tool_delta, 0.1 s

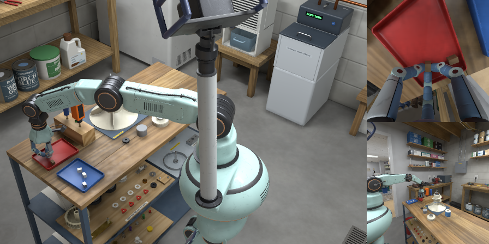R -538 1241 1303, 0 100 -1, -19 0 -98, 7, tips 0 -13 146, 12 7 146, -7 4 144. Base. Camera 2045, 2 63 78, 100 -3 0

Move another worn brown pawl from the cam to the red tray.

R500500502500500500499t500499500i501500500m499501500 B500500500
